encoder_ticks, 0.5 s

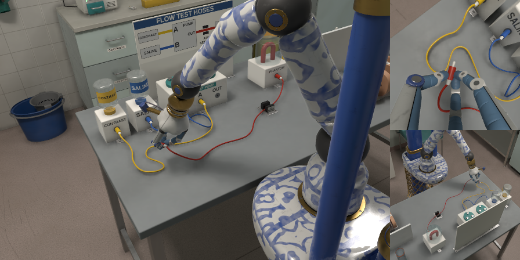R joints -62 21 -30 121 11 17 98, 467 261 81, 40 14 -91, 31 -95 -1, 6, tips 0 -23 145, 9 -1 149, 1 1 146. Torso joints 501. Base. Camera -355 570 720, 74 -37 -57, -48 -87 -6
1341,2284,1707,3420,2175,2244,3162,6,0,-23,145,9,-1,149,1,1,146,501,0,0,2048

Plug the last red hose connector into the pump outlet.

1190,2442,1426,3332,2172,2355,3567,44,0,7,128,-37,-21,103,36,-21,105,501,0,0,2048
